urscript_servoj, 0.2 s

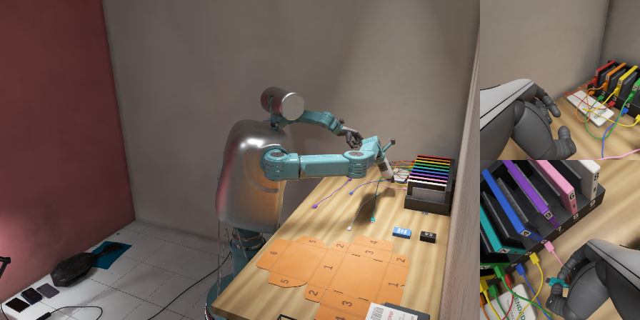R joints 104 4 -90 68 -115 69 -3, 693 69 82, 52 69 -51, 11 -64 -76, 2, tips 18 34 106, 18 58 108, 7 45 63. L joints 113 69 -91 126 -130 66 -63, 594 251 159, 38 -49 -79, -79 -61 0, 10, tips 18 -29 106, 17 -65 108, 7 -44 74. Torso joints 154. Base. Camera -28 -1631 804, 1 94 -34, 100 -2 -5
servoj([1.8174, 0.0679, -1.5647, 1.1919, -2.0019, 1.1960, -0.0595]) # right
rq_move(250) # right
set_thumb([0.018, 0.034, 0.106]) # right
set_index([0.018, 0.058, 0.108]) # right
set_middle([0.007, 0.045, 0.063]) # right
servoj([1.9718, 1.1956, -1.5836, 2.1949, -2.2602, 1.1504, -1.1038]) # left
rq_move(229) # left
set_thumb([0.018, -0.029, 0.106]) # left
set_index([0.017, -0.065, 0.108]) # left
set_middle([0.007, -0.044, 0.074]) # left
set_torso([0.154])
set_base([0.000, 0.000, 0.0000])

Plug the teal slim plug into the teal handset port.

servoj([1.7668, 0.0860, -1.5194, 1.2239, -2.0718, 1.1314, 0.2198]) # right
rq_move(255) # right
set_thumb([0.018, 0.037, 0.105]) # right
set_index([0.019, 0.055, 0.106]) # right
set_middle([0.007, 0.045, 0.064]) # right
rq_move(228) # left
set_index([0.018, -0.065, 0.108]) # left
set_middle([0.007, -0.043, 0.074]) # left
set_base([0.000, 0.000, 0.0001])
